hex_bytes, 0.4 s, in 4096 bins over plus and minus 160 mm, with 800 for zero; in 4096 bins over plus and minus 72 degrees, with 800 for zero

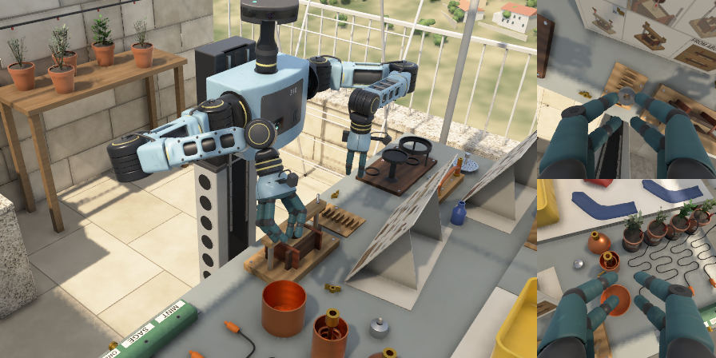R 57 696 901, 27 83 -49, -84 -5 -54, 21, tips 18 -18 131, 19 18 131, -19 18 131, -19 -18 131. L 283 803 1359, 0 100 1, -23 1 -97, 19, tips 18 18 132, 19 -18 131, -19 -15 130, -19 13 130. Base. Camera 1008, 1 53 85, 100 -3 0

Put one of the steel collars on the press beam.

80080A805800800800CFC80080080080080080080080080080080080046ABDF80D8058098CEF5D8008008008007E78018007E280180081C802800800800
